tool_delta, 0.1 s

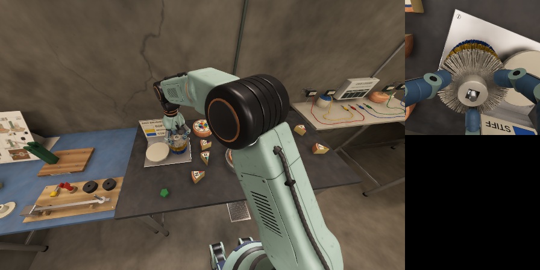R -127 497 446, 0 100 0, -100 0 3, 53, tips 0 -35 146, 30 17 146, -30 17 146. Base. Camera 628, 0 73 68, 100 0 0

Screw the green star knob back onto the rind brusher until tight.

R500500488500500500501t500500501i500500500m500500500 B500500500
